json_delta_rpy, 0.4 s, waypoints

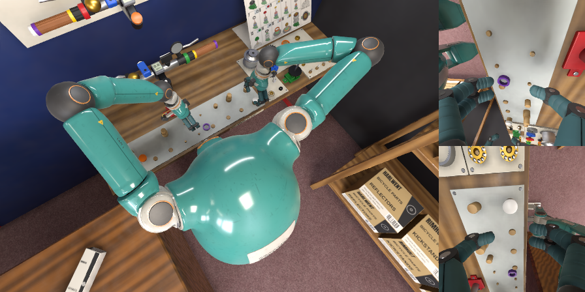R 311 -312 77, -1 10 -100, -100 1 1, 52, tips 0 -35 132, 12 34 133, -12 34 133. L 358 -26 67, -18 -32 -93, 98 -12 -14, 55, tips 0 37 133, 12 -35 135, -12 -36 135. Base. Camera -67 134 932, 28 -21 -94, -54 -84 3

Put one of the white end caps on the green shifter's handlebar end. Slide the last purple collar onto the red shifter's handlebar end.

{"right": {"position": {"x": -1.9, "y": -31.6, "z": -19.6}, "rotation": {"roll": -1.0, "pitch": -0.5, "yaw": 0.5}, "thumb": {"thumb_x": 0.0, "thumb_y": -0.1, "thumb_z": 0.0}, "index": {"index_x": 0.0, "index_y": 0.5, "index_z": 0.0}, "middle": {"middle_x": 0.0, "middle_y": 0.3, "middle_z": 0.1}}, "left": {"position": {"x": -36.1, "y": -48.8, "z": -20.6}, "rotation": {"roll": 13.9, "pitch": -9.6, "yaw": -13.9}, "thumb": {"thumb_x": 0.0, "thumb_y": -0.8, "thumb_z": -0.2}, "index": {"index_x": 0.0, "index_y": -0.3, "index_z": 0.1}, "middle": {"middle_x": 0.0, "middle_y": 0.1, "middle_z": 0.1}}, "base": {"forward": 0.0, "left": 0.1, "turn_left": 0.0}}
